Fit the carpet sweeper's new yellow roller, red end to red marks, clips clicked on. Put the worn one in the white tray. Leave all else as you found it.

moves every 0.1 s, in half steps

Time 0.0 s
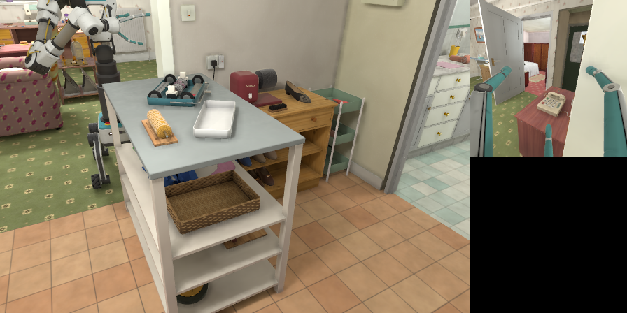C529 R374557715559507581571544445175t500404700i583548700m417548700e254598668

R501498504
B501497504
B503488513
B507476526
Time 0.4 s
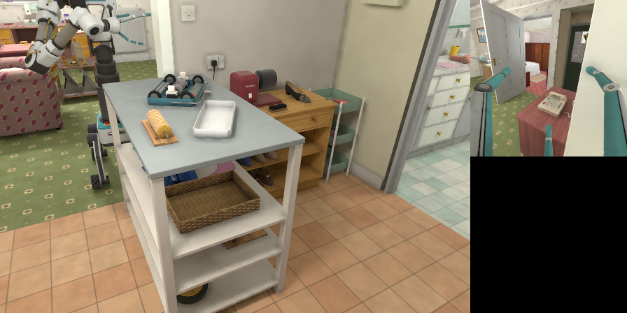C529 R374557715557507582572544447175t500404700i583548700m417548700e254599666

B510464538
R491498496 B513454549
B516447557
B519443564
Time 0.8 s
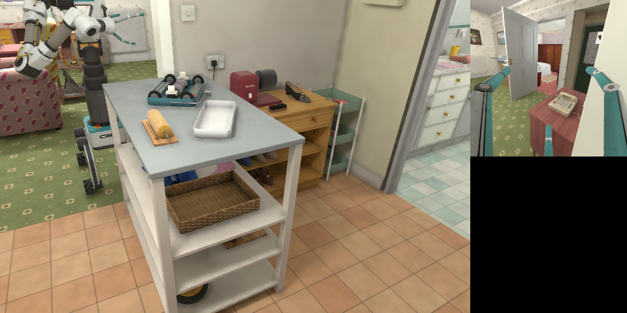C529 R362557713543507590580544458175t500404700i583548700m417548700e251599648

B520440568
B520439569
B520441567
B519445563
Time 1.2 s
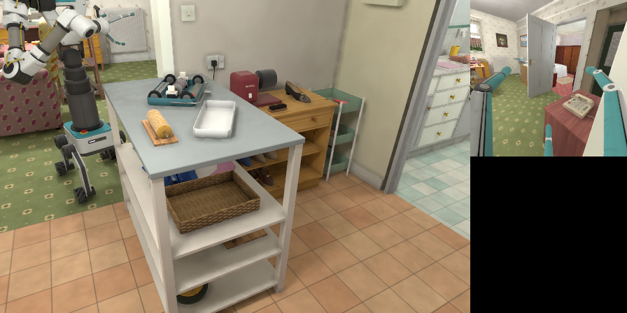C529 R350557707524506597587544476175t500404700i583548700m417548700e255599622

B516450556
B513458547
B510467536
B506478524
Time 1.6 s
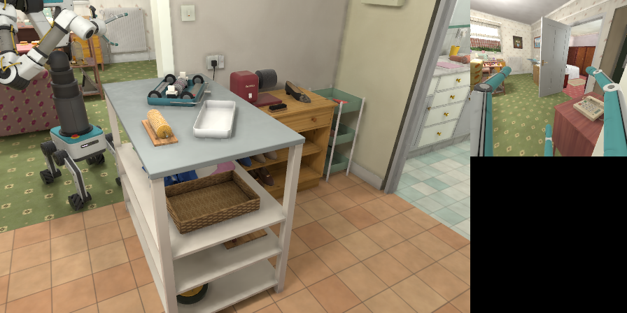C529 R343557703511506599589544487175t500404700i583548700m417548700e261598604

B503490511
hold
B500500500
B500498502
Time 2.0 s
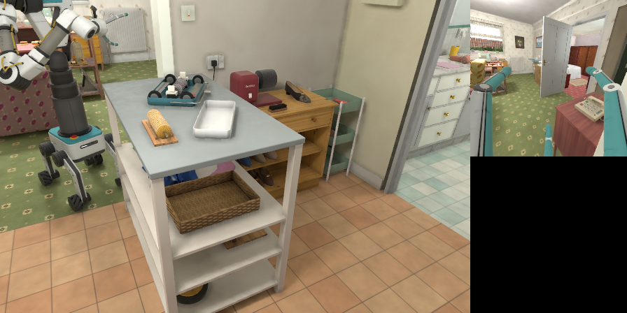C529 R343557704510507599589544488175t500404700i583548700m417548700e263598602

B500496503
B501495504
B501494505
B501494506
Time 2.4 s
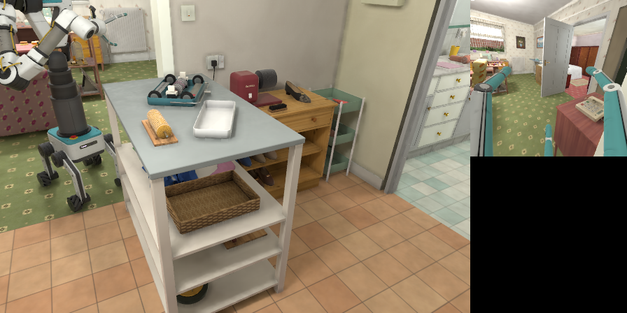C529 R342557702509507599589544489175t500404700i583548700m417548700e262599600

B501494507
B502494508
B503493509
B503492509
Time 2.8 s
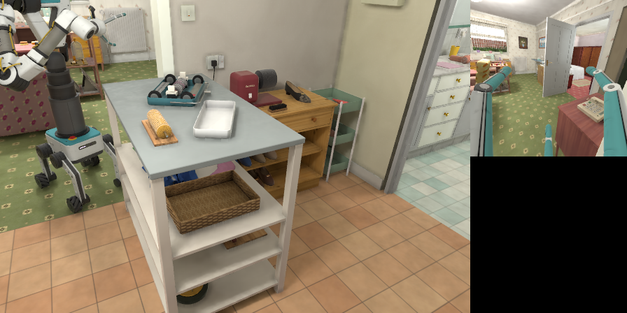C529 R340557702506507600590544492175t500404700i583548700m417548700e263599598

B502491509
B502491510
B502491511
B503490511
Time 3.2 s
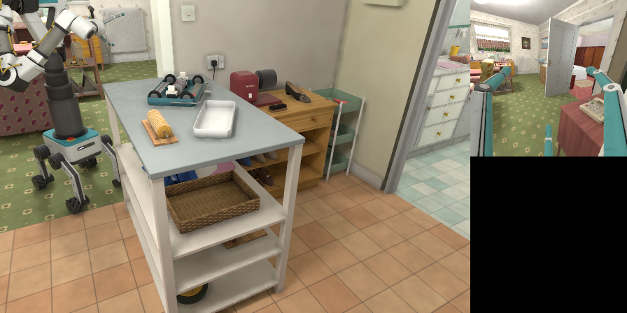C529 R339557700503507600590544494175t500404700i583548700m417548700e265599594

B503490511
B503490511
B503489511
B503489512
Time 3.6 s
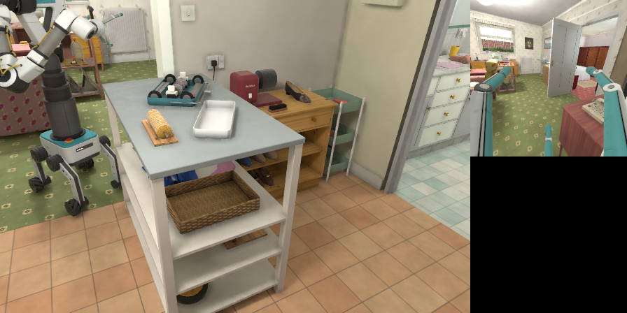C529 R337557699500507600590544497175t500404700i583548700m417548700e267599590

B503490512
B502490511
B502490510
B503490511
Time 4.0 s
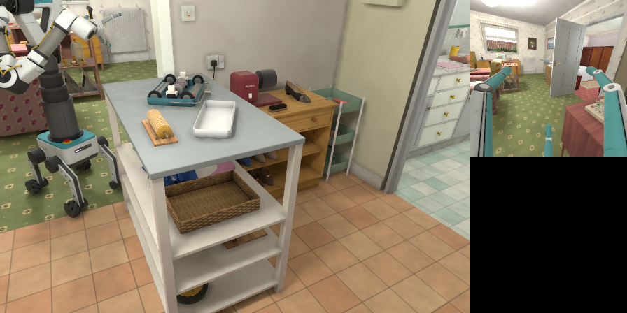C529 R335557698496507600590544500175t500404700i583548700m417548700e269599587

B503491510
B502491510
B502491509
B502491508
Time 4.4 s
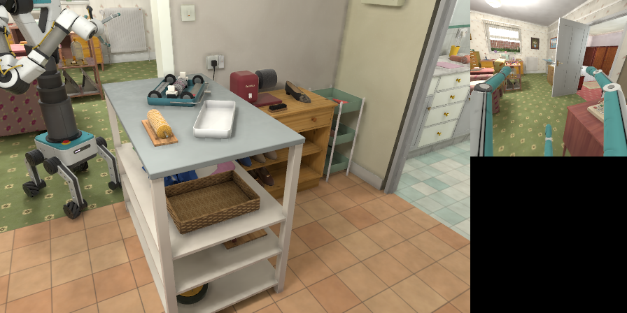C529 R334557698493507600590544503175t500404700i583548700m417548700e271599583

B502493508
B500504496
B500513485
B501514485
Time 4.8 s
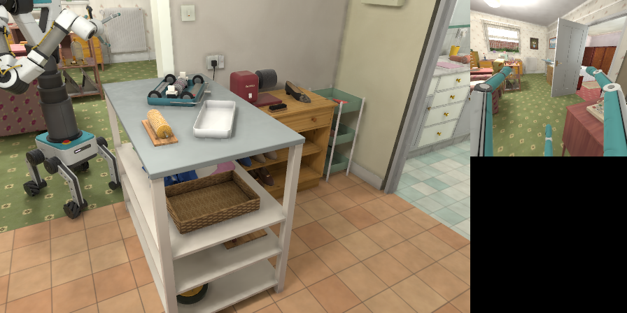C529 R335557697495507600590544501175t500404700i583548700m417548700e270598584

hold
hold
hold
hold
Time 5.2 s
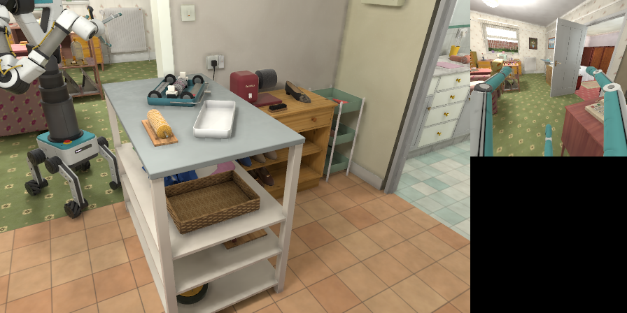C529 R336557697496507600590544501175t500404700i583548700m417548700e270599585

hold
hold
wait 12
B499500505
B496499513
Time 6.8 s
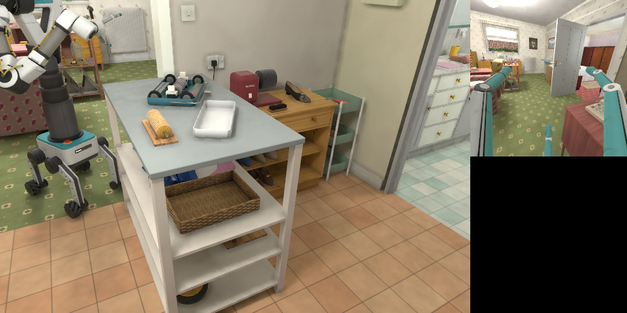C529 R336557698495507600590544501175t500404700i583548700m417548700e271599585

B493498523
B491497532
B488497541
B486497549
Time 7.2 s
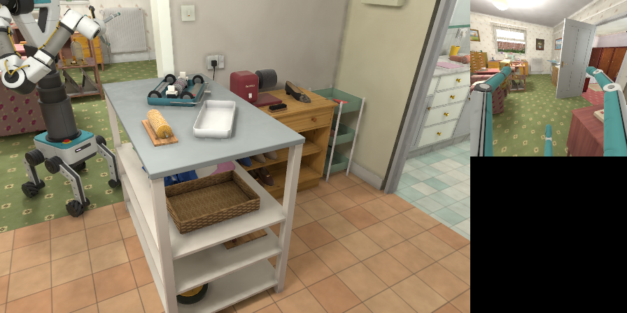C529 R331557705486506599589544510175t500404700i583548700m417548700e276599588

B484496557
B482495563
B480494569
B478493573
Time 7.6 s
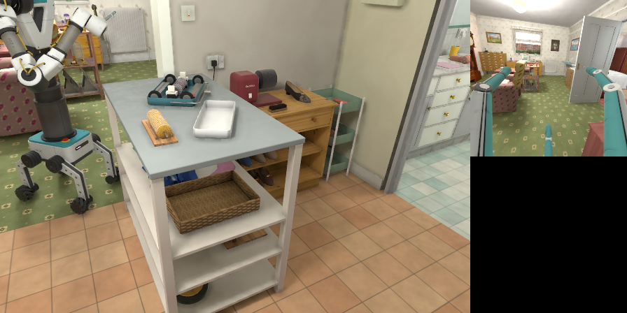C529 R319557722468507594586544526175t500404700i583548700m417548700e287599597

B477493577
B477493579
B477492581
B477492581
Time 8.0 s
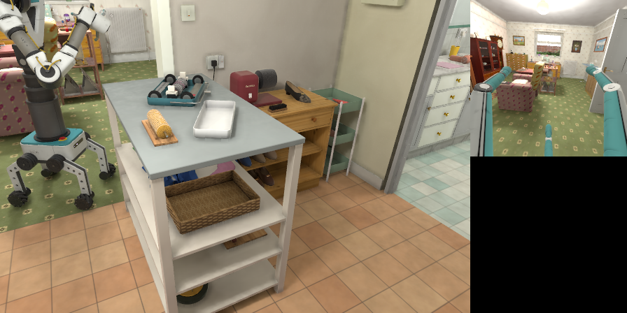C529 R299557739446507584577544546175t500404700i583548700m417548700e298599610

B477493580
B478493578
B479493575
B480494571
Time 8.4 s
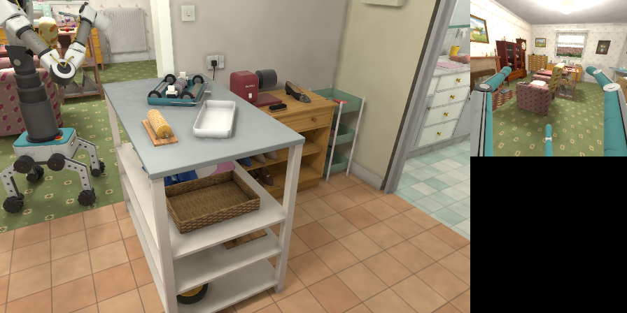C529 R275557751428507569564544563175t500404700i583548700m417548700e305599625

B481495566
B483495559
B485495552
B487496544
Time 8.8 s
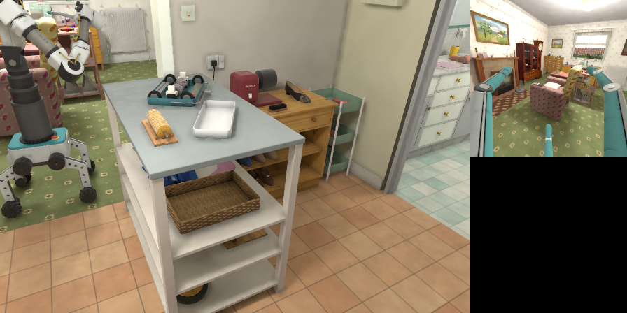C529 R256557756417507555552544574175t500404700i583548700m417548700e308599637

B490497536
B492498527
B495499517
B498500508
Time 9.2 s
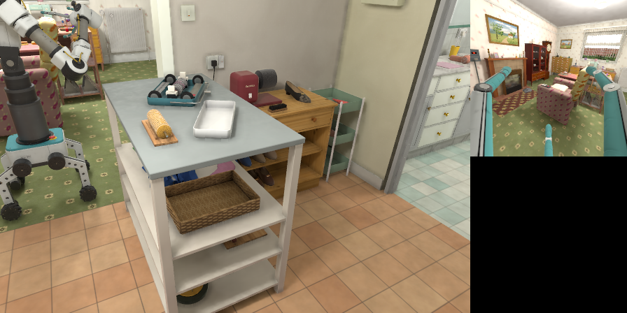C529 R247557757412507548545544578175t500404700i583548700m417548700e309599643

hold
hold
hold
R511500493501500487500t500501500i499499500m501499500
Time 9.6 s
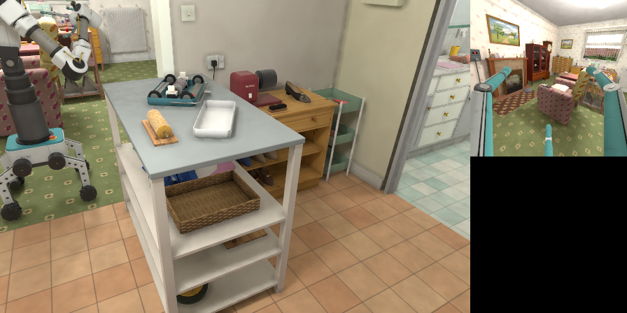C529 R246557757412507547545544578175t500404700i583548700m417548700e309599644

R530504487502498475500t500507500i494497500m506497500
R561510471503496458500t500512500i490494500m510494500
R586514462502494446500t500511500i490495500m510495500
R600514454502494438500t500511500i491495500m509495500
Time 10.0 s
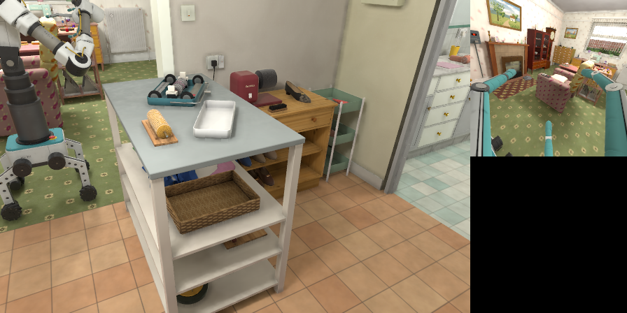C529 R255560753414524546552533579155t500416700i573542700m427542700e317591642

R606514451501492436500t500511500i491495500m509495500
R606514451501490436500t500511500i491494500m509494500
R607512448500490436500t500511500i491494500m509494500
R605512449498488437500t500511500i491494500m509494500
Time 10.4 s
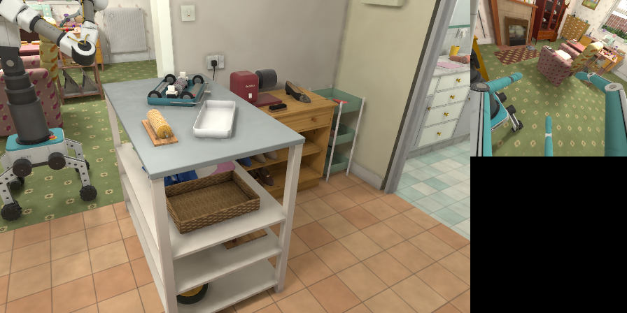C529 R275565744427553543556511582127t500431700i561535700m439535700e327577637

R603512447498488437500t500511500i490495500m510495500
R603510447496486439500t500511500i490495500m510495500
R603508447495486442500t500511500i490495500m510495500
R603506447493486442500t500511500i490494500m510494500e527422459
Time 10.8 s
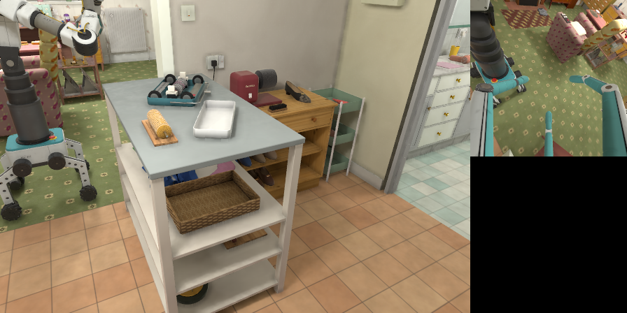C529 R294568734447577537550493586098t500446700i548528700m452528700e333564632

R603506447493486442500t500512500i490494500m510494500e527408447
R602504445493486442500t500512500i490494500m510494500e521406442
R600504444491484445500t500512500i490494500m510494500e514412443
R600502444490484447500t500512500i489494500m511494500e507418443
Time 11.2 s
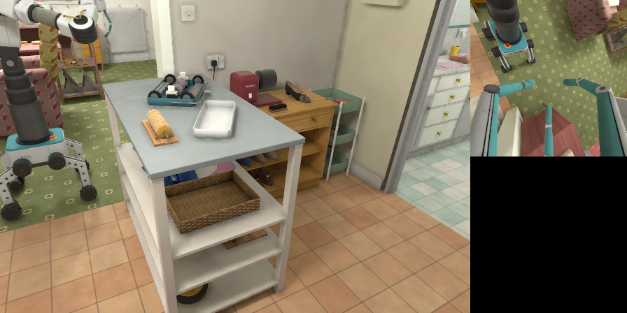C529 R314571724473592530538482591067t500462700i535520700m465520700e337549624

R600502444488484447500t500513500i489494500m511494500e502416440
R599500442486484448500t500513500i489494500m511494500e498428447
R599498442484484448500t500506500i490494500m510494500e494434448
R599498440482484449500t500504500i495497500m505497500e491452455
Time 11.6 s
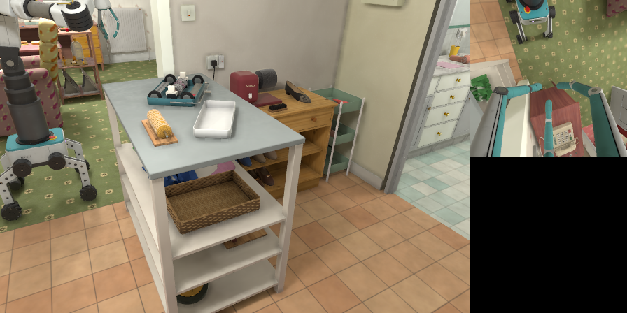C529 R333572714499598521523480595036t500477700i521513700m479513700e337536615

R599496440482484451500t500504499i497498499m503498499e488464456
R596496437480484449500t500509498i492495497m508495497e485466452
R592496437480484449500t500500499i499499500m501499500e482472451
R576496445483486453500t500497501
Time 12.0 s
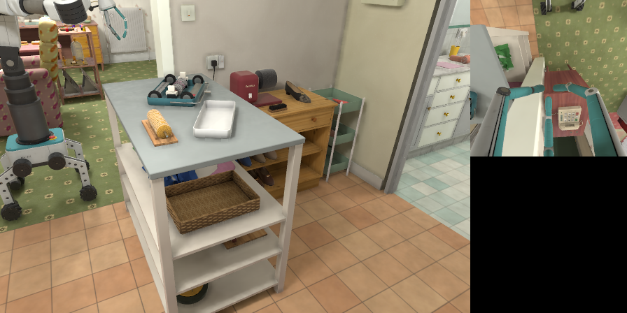C529 R352572702527596511509486599021t500483698i515509698m485509698e335530607

R556496458487488460500
R531496474492492473500
R512496489
hold
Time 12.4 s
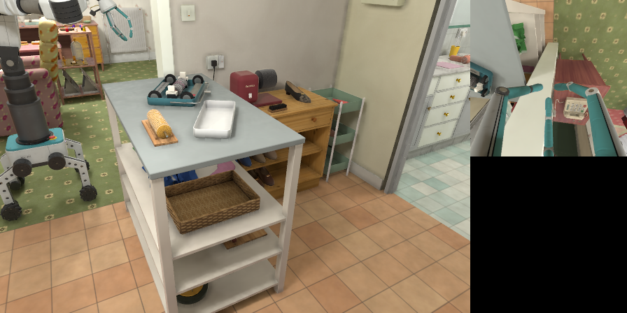C529 R361571696543590508501491600029t500479700i518510700m482510700e334529603

hold
hold
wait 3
R495496503
hold
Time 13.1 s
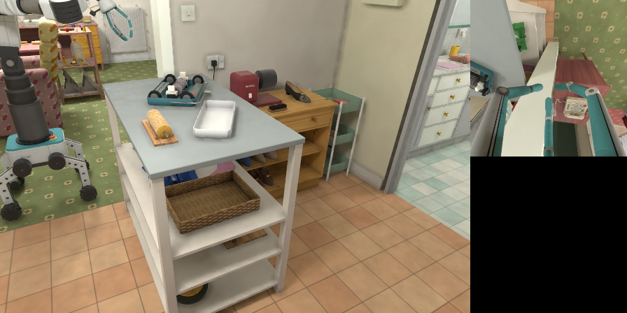C529 R361571696543590507501491600029t500479700i518510700m482510700e334530603

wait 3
R498496500
Re499502494
R498494500e501506496
Re503510497
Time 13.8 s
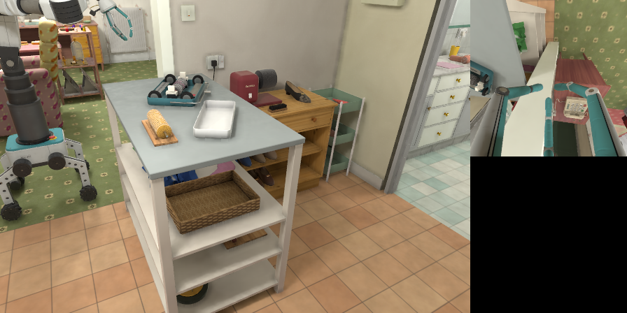C529 R361571696543590507501491600029t500479700i518510700m482510700e334530603

Re506514499
R496496501e506518501
Re509522502
Re511524504
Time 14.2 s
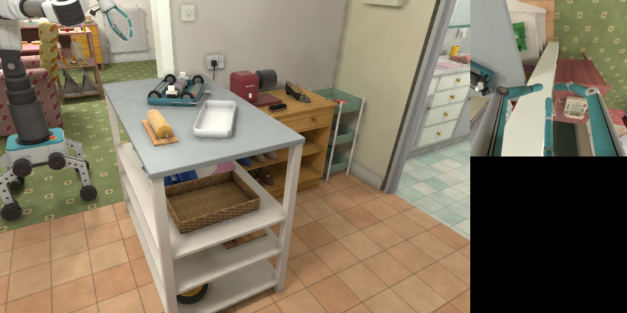C529 R361570696543590507501491600029t500479700i518510700m482510700e335532604

R496496501e514526505
Re516528507
Re518530508
Re519534510
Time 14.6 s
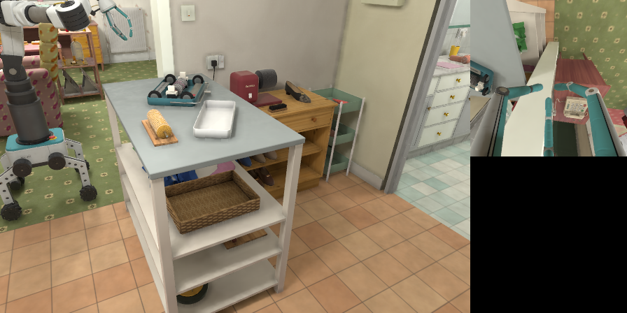C529 R361571696543590507501491600029t500479700i518510700m482510700e338537606

Re519534510
Re519532510
Re519532510
Re519528510
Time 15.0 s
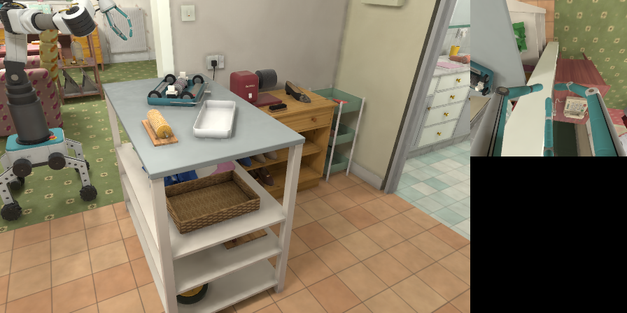C529 R361570696543590508501491600029t500479700i518510700m482510700e342542609

Re518524508
Re515516505
Re513510501
Re510506498
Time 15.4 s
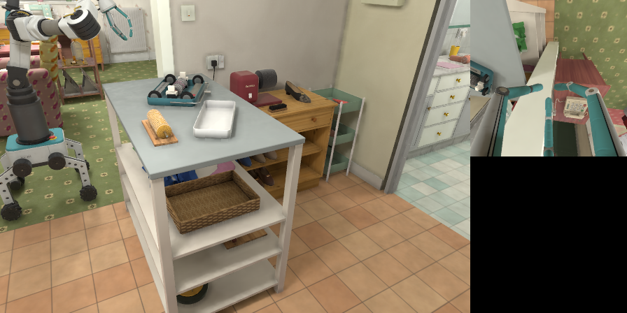C529 R361570696543590507501491600029t500479700i518510700m482510700e345544610

Re509506496
Re510508498
Re510510500
R498498500e510512500
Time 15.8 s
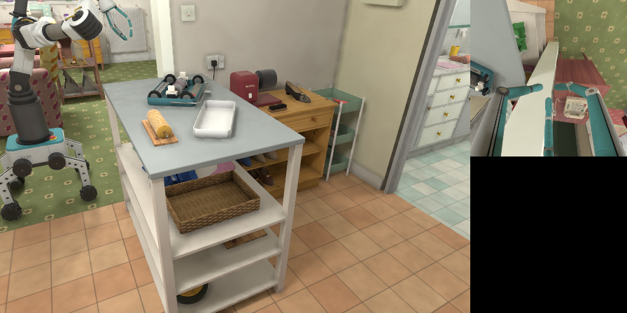C529 R361571696543590507501491600029t500479700i518510700m482510700e347545611

Re508512500
hold
R496498501e503510497
Re501506496
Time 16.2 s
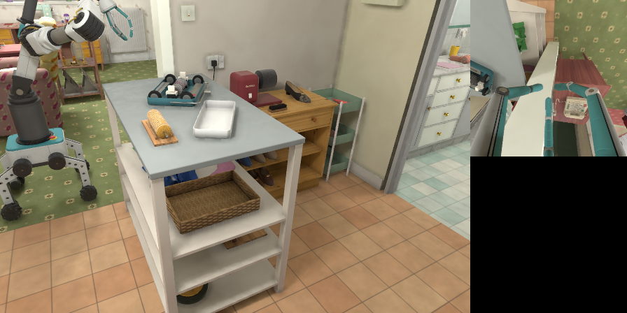C529 R361570696543590507501491600029t500479700i518510700m482510700e348545612

R496502501
hold
hold
hold
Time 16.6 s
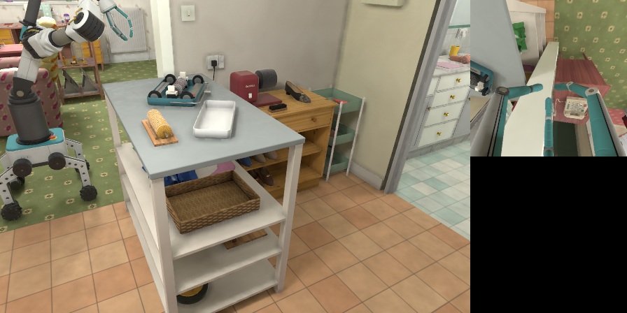C529 R361571696543590507501491600029t500479700i518510700m482510700e348546612

hold
R499500502
hold
hold
R499504502
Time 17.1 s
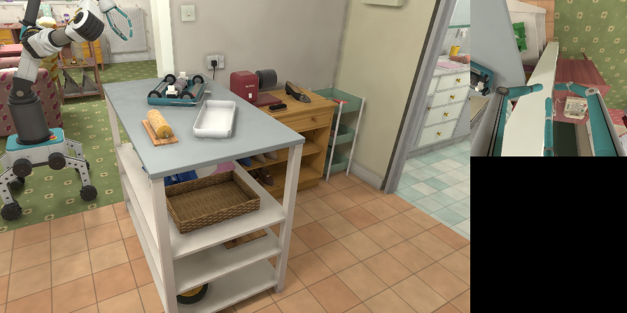C529 R361571696543590507501491600029t500479700i518510700m482510700e348546612

R500518502e508526500
R501534504499500502500e515540501
R500540502e517546502
R496526501500500500500e511534495
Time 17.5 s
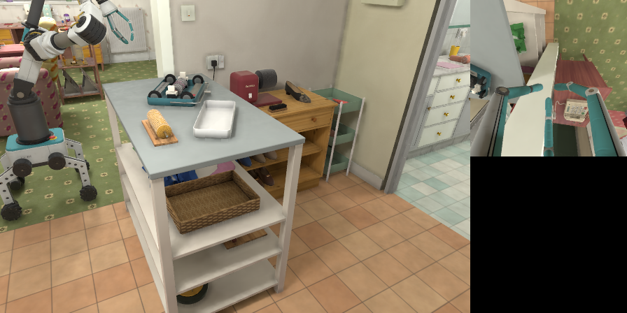C529 R362576697542590507501492600029t500479700i518510700m482510700e350550612

R491508498
R494498499
hold
hold
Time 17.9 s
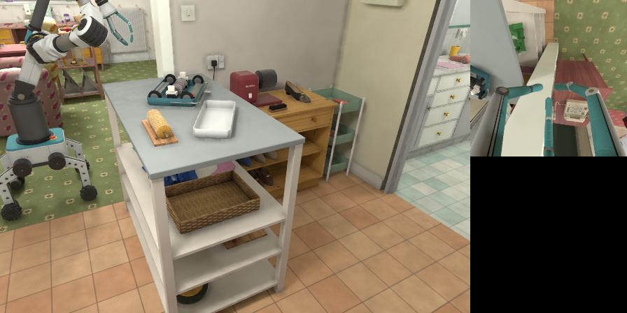C529 R361577696543590507501491600029t500479700i518510700m482510700e351551612

hold
hold
R496498501 B500495500
B500488500
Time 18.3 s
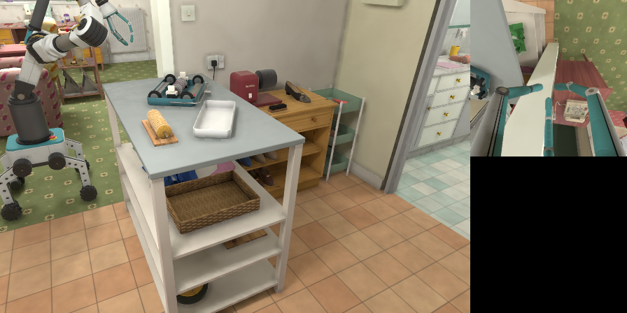C529 R361577696543590507501492600029t500479700i518510700m482510700e351551612

B500480501
B500473500
B501466500
B501459500
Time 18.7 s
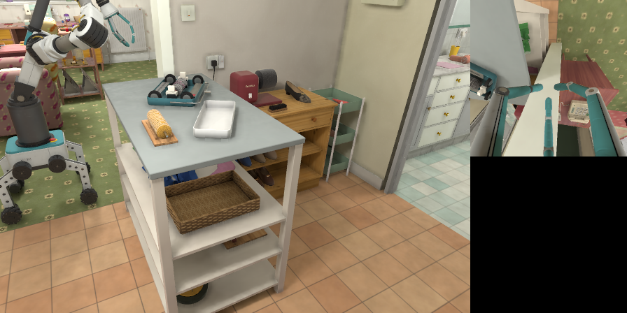C529 R366577687543590507501492600029t500479700i518510700m482510700e356552601

B501453500
B501448500
B501444500
B501440500
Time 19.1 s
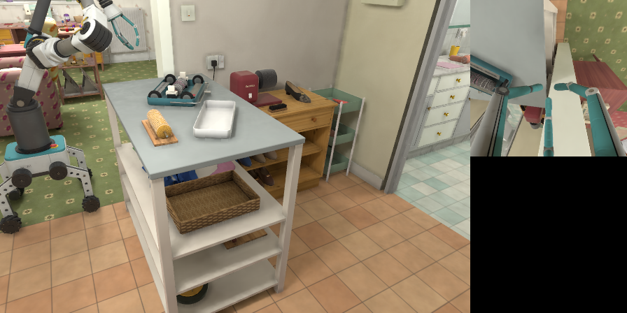C529 R377577667543590507501492600029t500479700i518510700m482510700e366552582

B501436500
B502432500
B502430500
B501428500
